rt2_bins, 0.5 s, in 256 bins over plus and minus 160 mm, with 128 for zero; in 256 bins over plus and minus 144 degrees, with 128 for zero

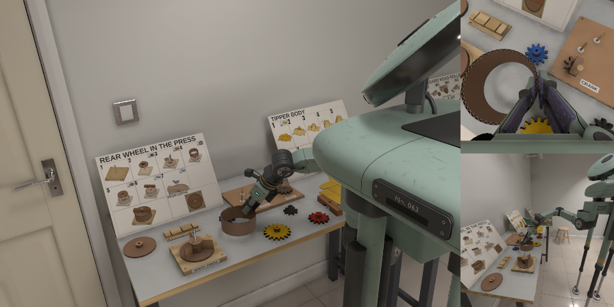R 727 85 67, 49 31 -82, 54 -84 0, 4. Base. Camera -300 536 743, 86 -34 -38, -40 -91 -8

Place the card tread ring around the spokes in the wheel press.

0 111 194 183 127 128 128 255 128 128 128
